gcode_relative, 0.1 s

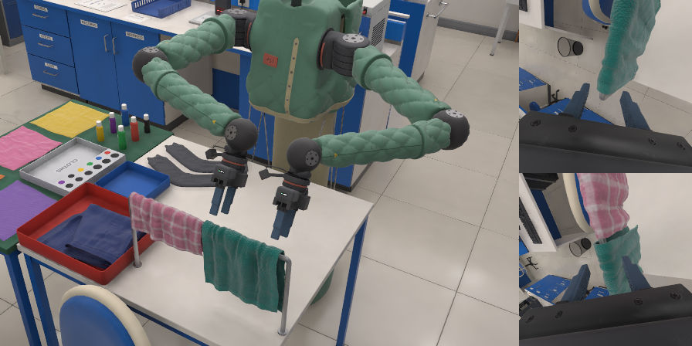R 933 225 320, 50 0 -87, -87 0 -50, 54. L 934 407 320, 50 0 -87, -87 0 -50, 52. Base. Camera 1940 863 1242, -74 -38 -56, -48 87 4

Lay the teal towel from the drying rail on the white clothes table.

T1 G91 G1 X2.7 Y-0.2 Z-5.6
T2 G91 G1 X2.3 Y-0.2 Z-5.4
